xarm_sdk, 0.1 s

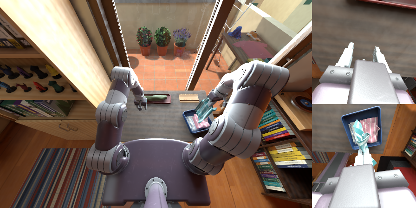R 397 -376 286, 0 1 -100, 23 -97 -1, 4. L 478 123 105, 0 0 -100, -8 -100 0, 55. Base. Head 0 57. Camera 13 -1 895, 54 0 -84, 0 -100 0
right.set_servo_cartesian([397.4, -375.9, 286.4, -179.6, 0.1, 13.1])
right.set_gripper_position(41)
left.set_servo_cartesian([477.7, 122.6, 105.1, 179.9, -0.2, -4.9])
left.set_gripper_position(500)
base.move(0.0, 0.0, 0.0)
head.move(0.0, 57.4)

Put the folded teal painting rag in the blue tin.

right.set_servo_cartesian([401.5, -391.5, 285.0, -179.9, 0.2, 13.4])
right.set_gripper_position(54)
left.set_servo_cartesian([477.7, 122.7, 105.0, 179.9, -0.2, -4.8])
base.move(0.0, -0.1, 0.0)
head.move(-0.1, 57.4)
